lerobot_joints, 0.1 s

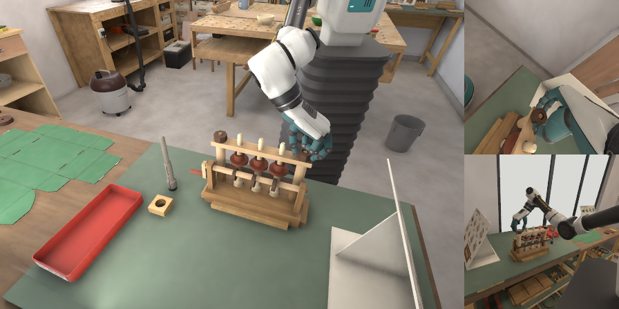R joints 47 16 70 49 -105 -63, 577 -256 231, 0 0 -100, 32 95 0, 27, tips 15 26 124, 24 68 125, 6 68 125, -10 40 62, -21 39 56. Torso joints 447. Base. Camera 1037 -431 607, -76 0 -65, -1 100 1
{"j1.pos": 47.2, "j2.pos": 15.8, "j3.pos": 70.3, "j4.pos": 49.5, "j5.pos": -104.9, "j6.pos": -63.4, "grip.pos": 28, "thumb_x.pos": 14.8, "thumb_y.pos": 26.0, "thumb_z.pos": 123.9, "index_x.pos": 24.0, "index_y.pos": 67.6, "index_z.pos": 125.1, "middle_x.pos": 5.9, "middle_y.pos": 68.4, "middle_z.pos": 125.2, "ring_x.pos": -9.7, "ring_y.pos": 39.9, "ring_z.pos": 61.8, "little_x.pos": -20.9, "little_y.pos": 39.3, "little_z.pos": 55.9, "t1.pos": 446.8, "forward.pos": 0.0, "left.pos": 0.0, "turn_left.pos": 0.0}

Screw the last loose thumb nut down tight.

{"j1.pos": 44.8, "j2.pos": 16.2, "j3.pos": 74.4, "j4.pos": 48.6, "j5.pos": -102.6, "j6.pos": -57.2, "grip.pos": 13, "thumb_x.pos": 16.8, "thumb_y.pos": 41.0, "thumb_z.pos": 119.9, "index_x.pos": 22.7, "index_y.pos": 58.7, "index_z.pos": 123.1, "middle_x.pos": 5.9, "middle_y.pos": 59.4, "middle_z.pos": 122.2, "ring_x.pos": -9.7, "ring_y.pos": 39.9, "ring_z.pos": 58.7, "little_x.pos": -20.9, "little_y.pos": 40.3, "little_z.pos": 53.9, "t1.pos": 446.9, "forward.pos": 0.0, "left.pos": 0.0, "turn_left.pos": 0.0}
